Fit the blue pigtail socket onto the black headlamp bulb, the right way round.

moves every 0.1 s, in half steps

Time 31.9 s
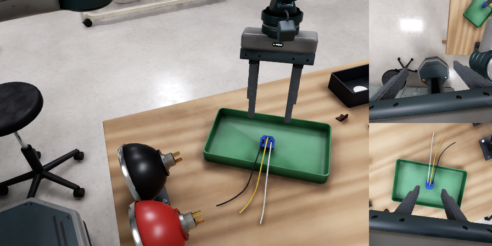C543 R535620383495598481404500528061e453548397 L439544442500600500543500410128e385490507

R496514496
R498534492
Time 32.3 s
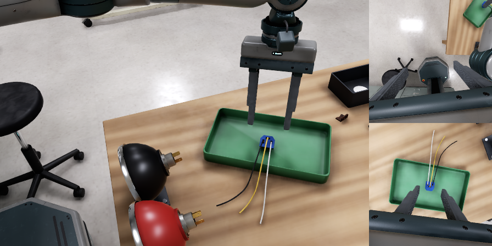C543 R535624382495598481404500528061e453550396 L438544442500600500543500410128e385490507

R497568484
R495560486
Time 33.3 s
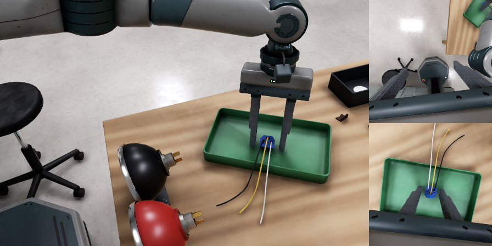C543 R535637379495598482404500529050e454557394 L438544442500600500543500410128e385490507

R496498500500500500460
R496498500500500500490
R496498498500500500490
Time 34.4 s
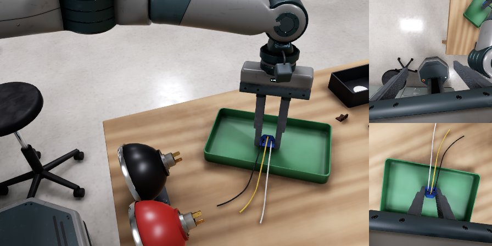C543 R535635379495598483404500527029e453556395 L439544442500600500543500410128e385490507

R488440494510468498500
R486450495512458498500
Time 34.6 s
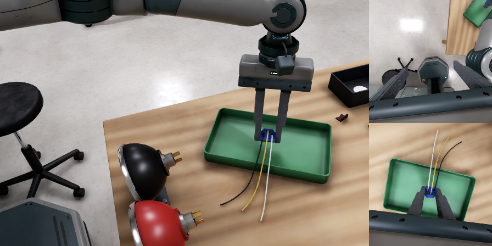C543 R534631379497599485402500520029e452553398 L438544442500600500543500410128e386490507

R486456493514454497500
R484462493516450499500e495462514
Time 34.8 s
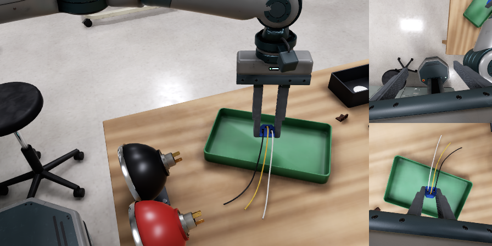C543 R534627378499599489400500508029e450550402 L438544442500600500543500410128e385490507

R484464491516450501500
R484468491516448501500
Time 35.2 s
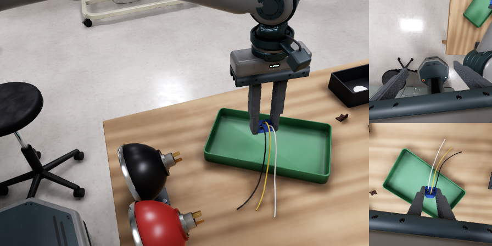C543 R532622377501600497402500481029e450544403 L438544442500600500543500410128e386490507

R477474487516450505500
R477476487518450507500 L498498500
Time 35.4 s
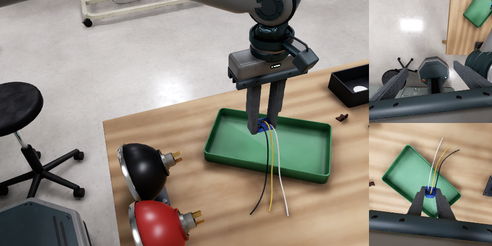C543 R530621376500600502405500468029e450542402 L438544442500600500543500410128e386490507

R475478485516450507500
R475480483516450509500
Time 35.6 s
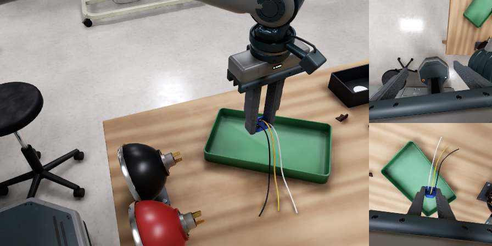C543 R529619375497600506410500455029e451540401 L439544442500600500543500410128e386490507

R475482485516448509500
R473484485514448511500
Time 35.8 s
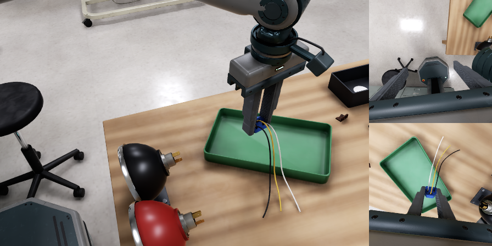C543 R527618374493599510417500444029e452539399 L439544442500600500543500410128e386490507

R473486485514448511500
R473486485512450512500
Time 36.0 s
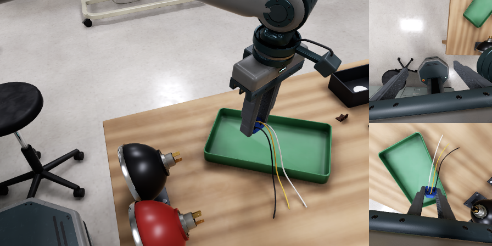C543 R525617373489599512426500433029e454538396 L439544442500600500543500410128e386490507

R471488485513450514500
R471488483511450514500
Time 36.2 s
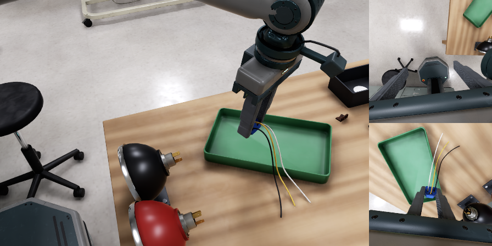C543 R523616371484598513436500423029e455538394 L439544442500600500543500410128e386490507

R471490483511450514500
R471492483509450516500
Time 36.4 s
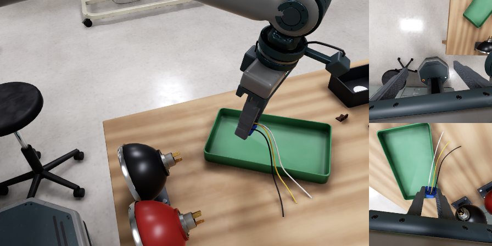C543 R521615370479597513447500415029e457538391 L439544442500600500543500410128e386490507

R471492485509448516500
R471494485507448516500
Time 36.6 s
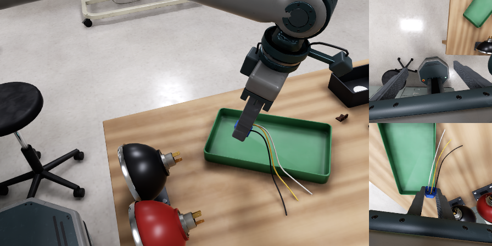C543 R519615369473595512459500409029e458538389 L439544442500600500543500410128e386490507

R471494485507448516500
R471496485505450518500
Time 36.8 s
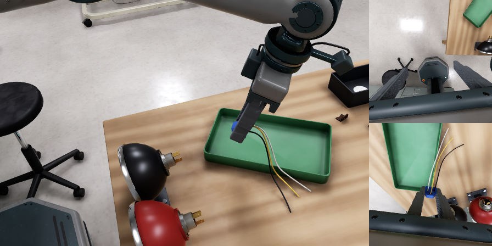C543 R518615368469594511468500405029e459539387 L439544442500600500543500410128e386490507

R471496485505450518500
R473496485503450518500
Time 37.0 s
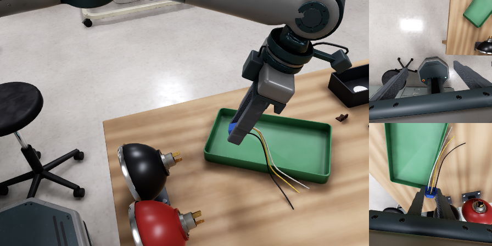C543 R516615367462592506485500401029e459541385 L439544442500600500543500410128e386490507

R473498487501450518500
R475498487501452516500
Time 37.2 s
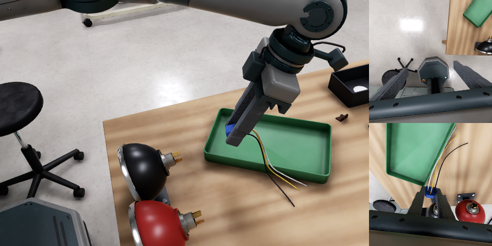C543 R514615366457590501498500400029e460542384 L439544442500600500543500410128e386490507

R476498489499456516500
R478498491498462512500
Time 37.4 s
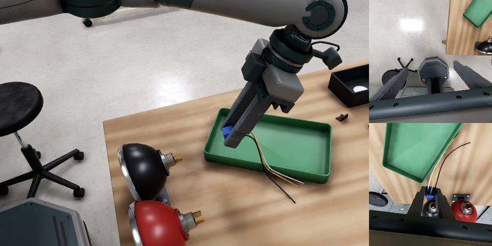C543 R513615365454589497508500400029e460544383 L439544442500600500543500410128e386490507

R480498493498468510500
R480500493498476508500
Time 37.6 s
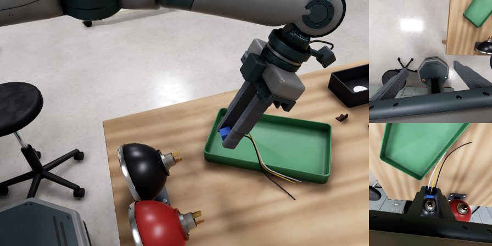C543 R511615364452587491518500402029e460545384 L439544442500600500543500410128e386490507

R482500493498484506500
hold
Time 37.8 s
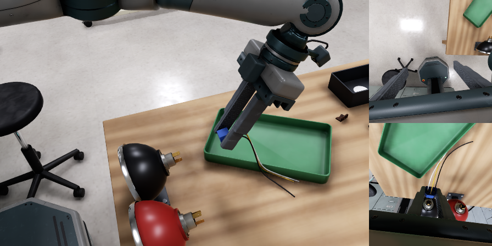C543 R510615364451586488524500403029e459545385 L439544442500600500543500410128e386490507

R490498498
R494498500500498500500
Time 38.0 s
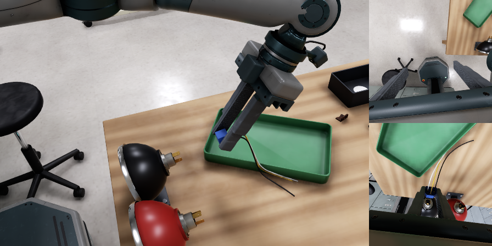C543 R509615363450585486527500404029e459546385 L439544442500600500543500410128e386490507

hold
hold
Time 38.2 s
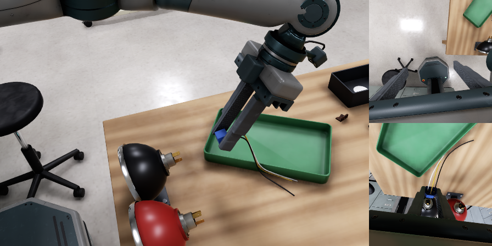C543 R509615363450585486527500404029e459546386 L439544442500600500543500410128e386490507

hold
hold
R480500497
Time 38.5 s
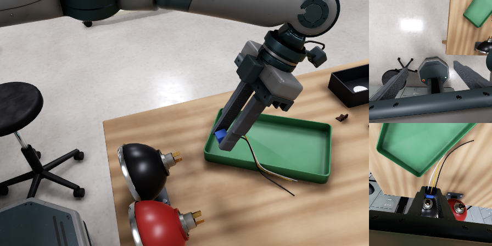C543 R509615363450585486527500404029e459546386 L439544442500600500543500410128e386490507

R464504491500498500500
R445508486
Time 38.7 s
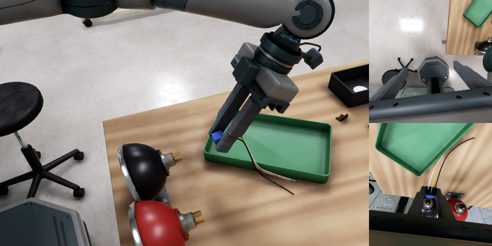C543 R507616362450586487527501404029e458546388 L439544442500600500543500410128e386490507

R433510483
R431510483498498500500
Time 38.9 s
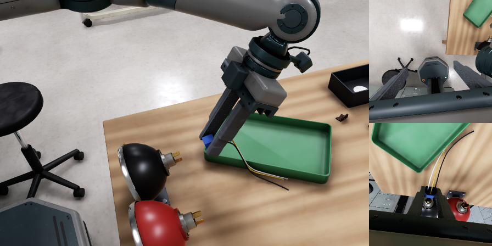C543 R502617361450586486528501404029e455546394 L439544442500600500543500410128e386490507

R435508484
R449506486
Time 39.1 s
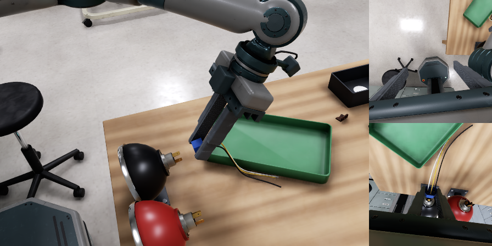C543 R497618360450586486528501404029e452546399 L439544442500600500543500410128e386490507

R460504490e485500525
R474502491
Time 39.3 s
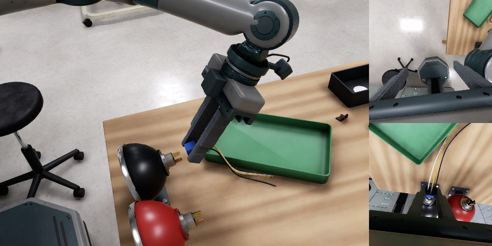C543 R495618359450586486528500404029e451546401 L439544442500600500543500410128e386490507

R482500495
hold
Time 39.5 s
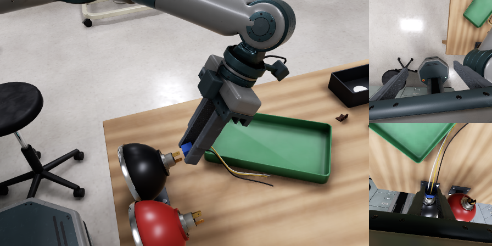C543 R493619359450586485528500404029e450546403 L439544442500600500543500410128e386490507

hold
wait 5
R498498502
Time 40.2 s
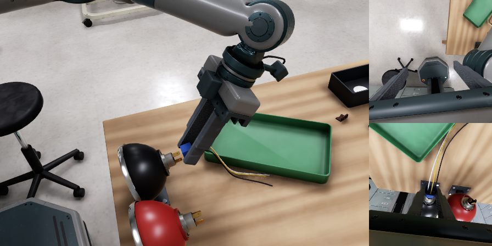C543 R493619359450585485528500404029e450546403 L439544442500600500543500410128e386490507

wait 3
R496500498
R494500496
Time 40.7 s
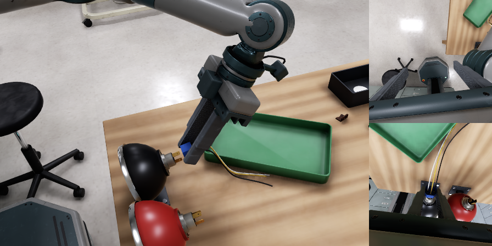C543 R493619359450585485528500404029e450546403 L439544442500600500543500410128e386490507

R490500496
R488500496
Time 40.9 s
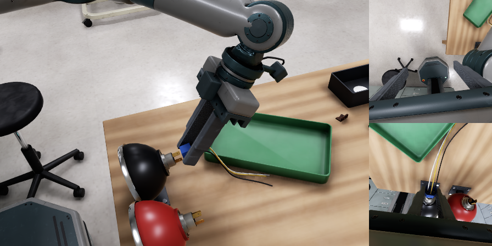C543 R493619358450585485528500404029e450546403 L439544442500600500543500410128e386490507

R486500497
R484500497
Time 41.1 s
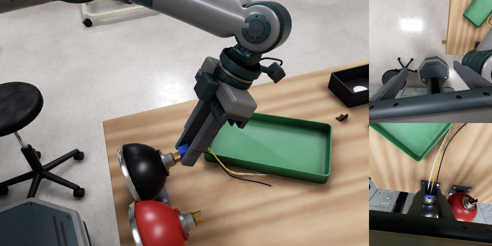C543 R492619358450585485528500404029e449546404 L439544442500600500543500410128e386490507

R484500497
R486500497
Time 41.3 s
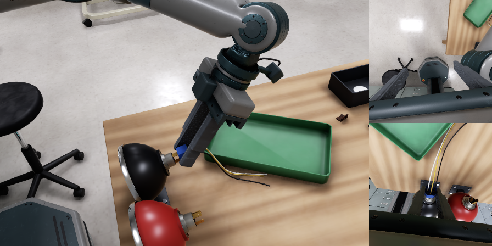C543 R491619358451586485529500404029e449546404 L439544442500600500543500410128e386490507

hold
hold
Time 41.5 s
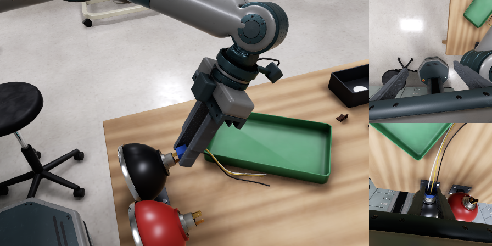C543 R491619358451586485529500404029e448546405 L439544442500600500543500410128e386490507

hold
R484502497
R480504495498502504500
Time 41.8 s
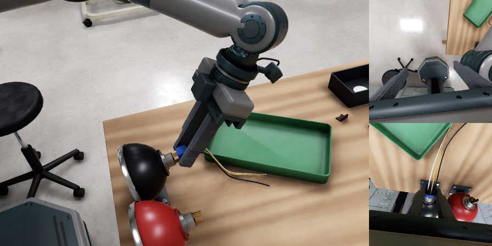C543 R491619358451586485529500404029e448546405 L439544442500600500543500410128e385490507

R474504493
R472506493498502506500
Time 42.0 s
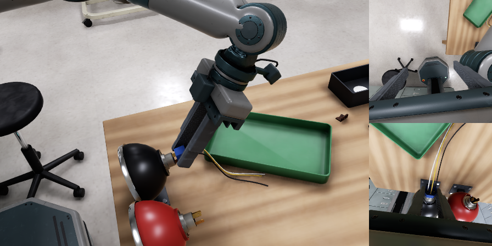C543 R490620358450586485528500404029e448546405 L439544442500600500543500410128e385490507

R470506493498500506500
R468508491
